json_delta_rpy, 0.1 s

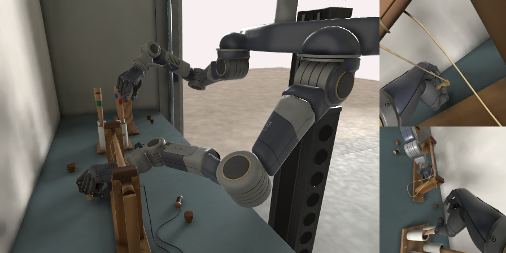R 471 -327 224, 32 -5 -95, 55 83 14, 22, tips 17 21 106, 17 73 108, 6 43 74, -10 40 66, -21 39 60. L 640 -30 24, 53 -1 -85, -85 2 -53, 2, tips 18 -34 106, 20 -57 109, 7 -45 62, -10 -43 56, -22 -42 51. Base. Camera 584 643 449, -34 -88 -33, -93 36 0

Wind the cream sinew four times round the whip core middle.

{"left": {"position": {"x": 2.7, "y": -0.2, "z": -6.5}, "rotation": {"roll": 0.0, "pitch": 2.2, "yaw": 0.1}, "grip": 0.00}}
